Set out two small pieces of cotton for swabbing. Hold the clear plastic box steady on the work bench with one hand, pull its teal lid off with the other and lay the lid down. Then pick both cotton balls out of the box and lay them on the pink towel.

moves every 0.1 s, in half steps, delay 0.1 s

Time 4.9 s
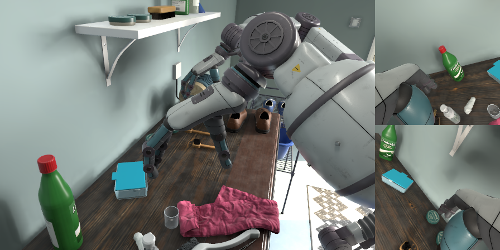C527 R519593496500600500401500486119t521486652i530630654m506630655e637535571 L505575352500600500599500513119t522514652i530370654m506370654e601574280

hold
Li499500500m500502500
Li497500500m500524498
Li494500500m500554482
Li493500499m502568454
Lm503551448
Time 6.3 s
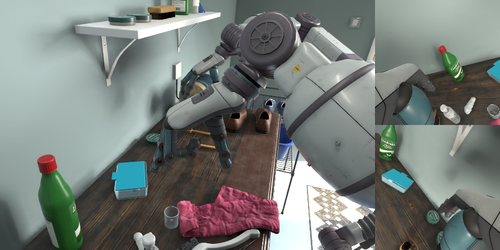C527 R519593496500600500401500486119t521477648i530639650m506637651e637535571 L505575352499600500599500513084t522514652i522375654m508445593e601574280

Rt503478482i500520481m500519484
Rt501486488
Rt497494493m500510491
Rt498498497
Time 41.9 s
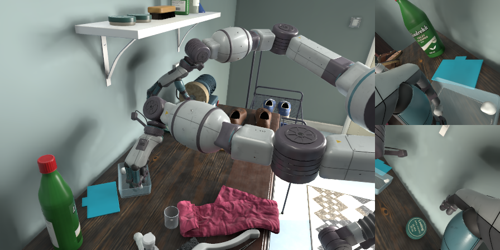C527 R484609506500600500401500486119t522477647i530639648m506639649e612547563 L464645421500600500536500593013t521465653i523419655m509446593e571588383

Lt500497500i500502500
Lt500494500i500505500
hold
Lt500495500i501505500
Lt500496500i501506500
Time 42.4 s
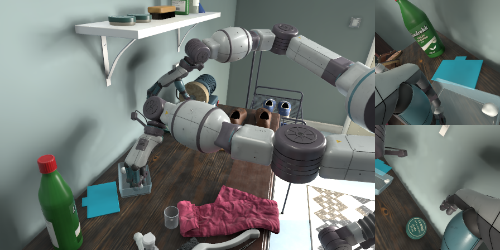C527 R484609506500600500401500486119t522477647i530639648m506639649e612547563 L464645421500600499536501593005t521460653i523423655m509446593e571588383

Lt500496500
Lt500495500i501506500
Lt500495500i501507500
Lt500495500i501507500
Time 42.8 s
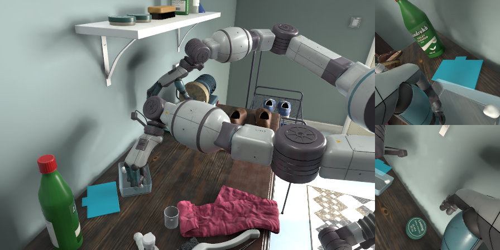C527 R484609506500600500401500486119t522477647i530639648m506639649e612547563 L464645421500600499536501593000t521456654i524427656m509446593e571588383

Lt500494500i501508499
Lt500494499i501509498
Lt500493499i501509498
Lt500496499i500505499
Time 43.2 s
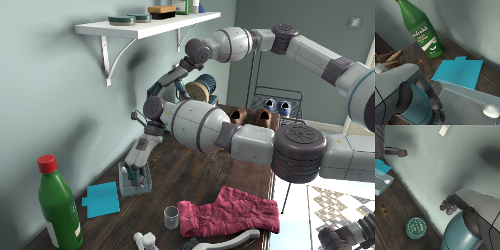C527 R484609506500600500401500486119t522477647i530639648m506639649e612547563 L464645421500600500536500593000t521454654i524432656m509446593e571588383

Lt501491497i502509497m500500498
Lt501486495i502515495m500501496
Lt502483495i503516495
L500500500t502482495i502515495m500500496
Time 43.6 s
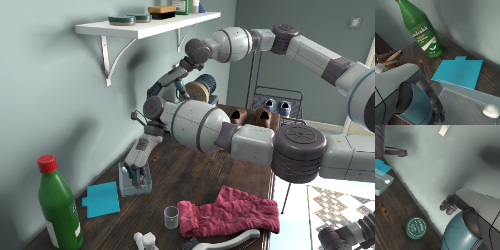C527 R484609506500600500401500486119t522477647i530639648m506639649e612547563 L464645421500600500536500593000t521455654i525435655m509446590e571588383

L500488500m500500496
L500472500m500500496
L500456500m500500496
L500448500m500500496
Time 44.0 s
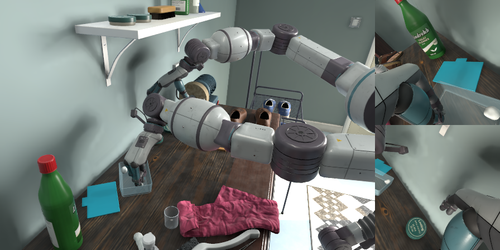C527 R484609506500600500401500486119t522477647i530639648m506639649e612547563 L464640421500600500536500593000t519454654i525435655m509446585e571586382

L500442500m500500496
L500444500m500500496
L500452500m500499497
L500466498m500499498
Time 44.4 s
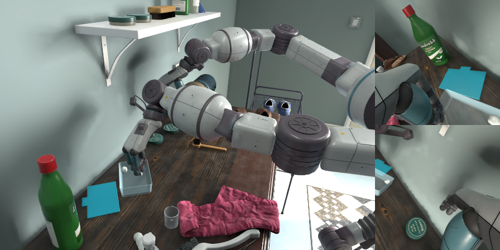C527 R484609506500600500401500486119t522477647i530639648m506639649e612547563 L464629421500600500536500593000t519454654i525435655m509446580e571580383

L500482500m500498498
hold
hold
hold
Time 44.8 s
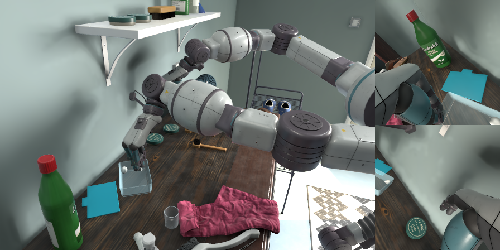C527 R484609506500600500401500486119t522477647i530639648m506639649e612547563 L464627421500600500536500593000t519454654i525435655m509444578e571579383

L517500489e493490454
L535500479e489484413
L561502459e488478374
R500498498 L580504452e494482363
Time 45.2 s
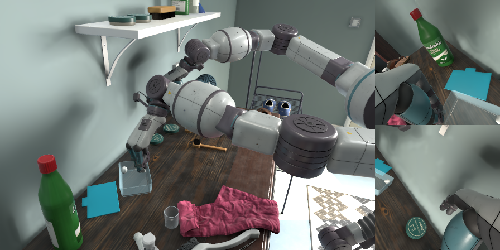C527 R484609506500600500401500486119t522477647i530639648m506639649e612547563 L471627417499600499536501593000t519454654i525435655m509444578e569577368

L591502444502500498500e504468358
L597504445e512448373
L599504443e520424388
L601502443e526418401
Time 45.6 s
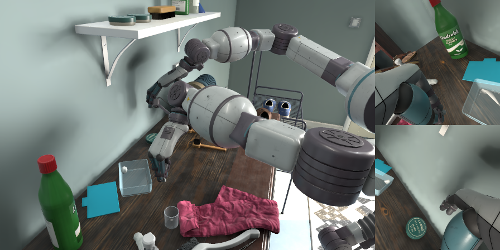C527 R484609506500600500401500486119t522477647i530639648m506639649e612547563 L490628407498600500537501593000t519454654i525435655m509444578e571567342

L601504441e531422409
L601502441e537416420
L599502441e539418432
L599504443e536448430
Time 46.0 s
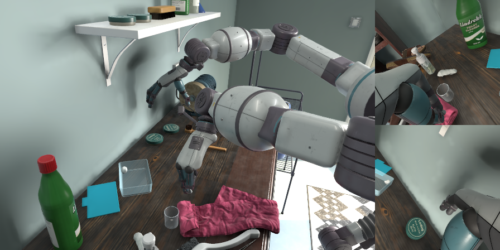C527 R484609506500600500401500486119t522477647i530639648m506639649e612547563 L510629395498600500536501593000t519454654i525435655m509444578e578550325

L591516448e530482431
L576526455
L548540471
L522548487
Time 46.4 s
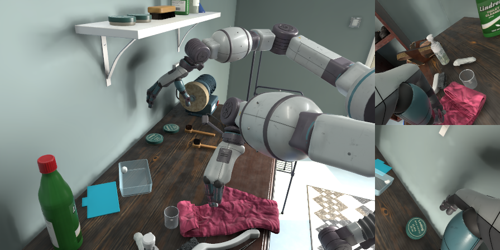C527 R484609506500600500401500486119t522477647i530639648m506639649e612547563 L526633387499600500536500593000t519454654i525435655m509444578e583549313

L506548499
L500544500e493520505
L500526500
hold
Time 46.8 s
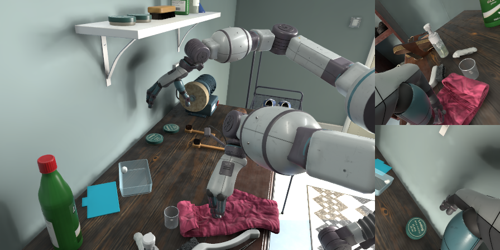C527 R484610506500600500401500486119t522477647i530639648m506639649e612547563 L526642386500600500536500593000t519454654i525435655m509444578e582553313

R502498500
L500500500
hold
L500500498t503487496i501508497m500501503
